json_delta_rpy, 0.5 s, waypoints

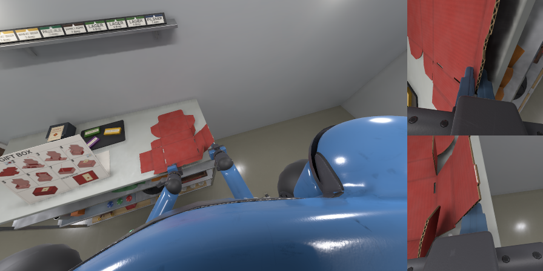R 467 -195 84, 81 -3 -59, 1 -100 6, 0. L 422 66 34, 71 -3 -71, -71 -6 -71, 7. Base. Head -17 58. Camera 96 -20 846, 51 -16 -85, -29 -96 0

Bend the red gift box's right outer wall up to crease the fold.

{"right": {"position": {"x": 0.1, "y": 73.2, "z": 5.8}, "rotation": {"roll": 3.6, "pitch": -1.2, "yaw": 0.2}, "grip": 0.02}, "left": {"position": {"x": -0.3, "y": -3.0, "z": -6.0}, "rotation": {"roll": 3.0, "pitch": 0.2, "yaw": -1.2}, "grip": 0.00}, "base": {"forward": 0.1, "left": 0.0, "turn_left": 0.0}}
